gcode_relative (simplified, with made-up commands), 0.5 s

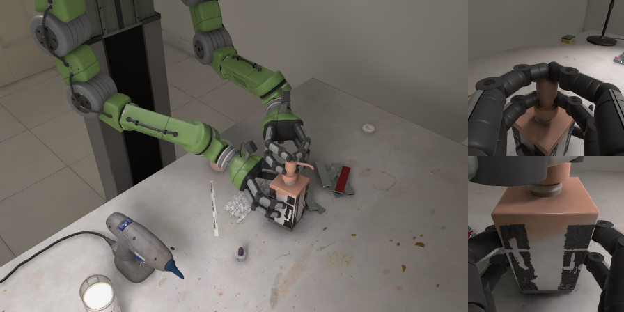R 594 -44 66, 95 17 -25, 18 -98 0, 59, tips 19 -37 146, 18 38 146, -18 38 146, -18 -37 146. L 595 -43 174, 76 -64 -11, -64 -77 0, 0, tips 19 7 144, 18 -3 143, -18 -12 145, -18 14 146. Camera 989 -619 782, -53 54 -65, 71 70 0

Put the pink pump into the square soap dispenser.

T1 G91 G1 X0.0 Y0.0 Z0.0 A0.0 B0.0 C0.0 S44.1
T2 G91 G1 X3.2 Y1.1 Z2.1
T2 M100 (thumb) -0.4 2.9 1.9
T2 M100 (index) 0.0 -4.3 2.4
T2 M100 (middle) 0.0 -4.4 2.9
T2 M100 (ring) 0.0 4.8 2.9
